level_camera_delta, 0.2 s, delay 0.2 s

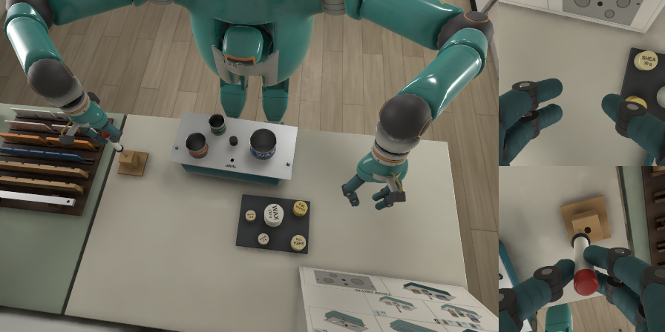R -389 682 370, -1 100 1, -95 -1 32, 5, tips 0 -13 145, 12 10 147, -12 9 147. L 230 644 183, 1 95 -30, -100 0 -3, 31, tips 0 25 145, 12 -23 147, -12 -23 146. Base. Camera 870, -4 92 38, 100 4 0

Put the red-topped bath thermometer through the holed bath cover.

R573479465500480500495t500509496i500493497m500491496 L500500500500500500501t500500500i500500500m500500500
